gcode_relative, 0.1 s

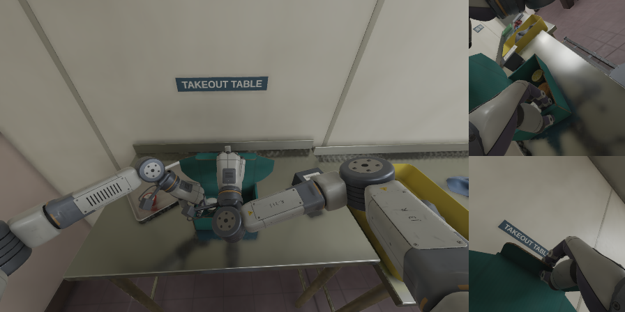R 575 6 250, 93 -3 -37, 37 -2 93, 0, tips 15 38 124, 24 51 126, 6 51 124, -10 42 56, -22 41 51. L 498 117 68, 1 0 -100, 4 100 0, 5, tips 14 -36 125, 24 -56 126, 6 -56 126, -10 -42 56, -22 -42 51. Camera 135 -4 615, 77 -3 -63, -4 -100 0

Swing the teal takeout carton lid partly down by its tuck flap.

T1 G91 G1 X-2.0 Y0.5 Z-6.0 A-0.1 B-4.0 C0.1 S0.4
T2 G91 G1 X-1.9 Y0.2 Z-0.1 A0.1 B0.3 C0.8 S0.0
